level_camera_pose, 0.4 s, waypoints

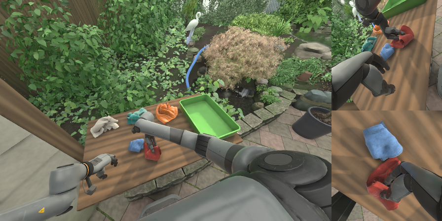R -86 698 297, 33 55 -77, -23 84 50, 10, tips 17 27 125, 24 53 125, 6 53 126, -13 49 121. L -288 621 163, -4 100 -8, -35 -9 -93, 44, tips 17 -16 123, 26 -77 125, 6 -77 125, -15 -77 121. Base. Camera 746, 0 73 68, 100 0 0
R479675324533555423477584550010t500500500i500500500m500500500r500500500 L428655291496600492465491407044t500500500i500500500m500500500r500500500 B500500500

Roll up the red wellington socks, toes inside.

R478676325530566431473575560000t502520494i500495497m500498498r500503500 L428655291496600493465492407045t500499500i500501500
